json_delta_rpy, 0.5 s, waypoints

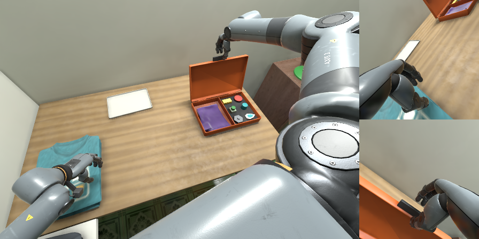R 680 -586 284, 3 -1 -100, 98 -21 3, 39, tips 17 19 123, 26 74 124, 6 74 125, -15 75 121. L 446 167 130, -2 2 -100, -81 59 2, 40, tips 17 -19 124, 26 -75 125, 6 -75 124, -15 -75 121. Base. Camera 116 -34 753, 51 -28 -81, -47 -88 0

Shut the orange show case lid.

{"right": {"position": {"x": -64.5, "y": 12.7, "z": -8.8}, "rotation": {"roll": -1.5, "pitch": -8.5, "yaw": 0.6}, "thumb": {"thumb_x": -0.1, "thumb_y": 0.2, "thumb_z": -0.4}, "index": {"index_x": -0.3, "index_y": 0.7, "index_z": 0.2}, "middle": {"middle_x": 0.0, "middle_y": 0.8, "middle_z": 0.2}, "ring": {"ring_x": -0.4, "ring_y": 0.0, "ring_z": 0.0}}, "left": {"position": {"x": -0.9, "y": -0.2, "z": 0.5}, "thumb": {"thumb_x": -0.3, "thumb_y": 0.8, "thumb_z": -0.5}, "index": {"index_x": -0.4, "index_y": 0.0, "index_z": 0.0}, "middle": {"middle_x": 0.0, "middle_y": 0.0, "middle_z": -0.5}, "ring": {"ring_x": -0.3, "ring_y": 0.6, "ring_z": 0.5}}, "base": {"forward": 0.1, "left": 0.0, "turn_left": 0.0}}
